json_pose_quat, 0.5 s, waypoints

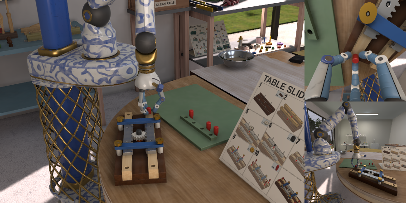R 350 -139 825, 0 -1 -100, -90 -44 0, 23, tips 0 -19 146, 17 10 147, -17 10 147. Base. Camera 937 -1207 1426, -43 80 -42, 89 45 -4
{"arm": {"position": [0.350, -0.139, 0.825], "rotation": [0.004, 0.848, -0.530, 0.001], "gripper": 0.023, "thumb": [0.000, -0.019, 0.146], "index": [0.017, 0.010, 0.147], "middle": [-0.017, 0.010, 0.147]}, "base": [0.000, 0.000, 0.000]}

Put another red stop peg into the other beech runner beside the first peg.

{"arm": {"position": [0.372, -0.126, 0.858], "rotation": [0.003, 0.850, -0.526, -0.003], "index": [0.016, 0.009, 0.147]}}
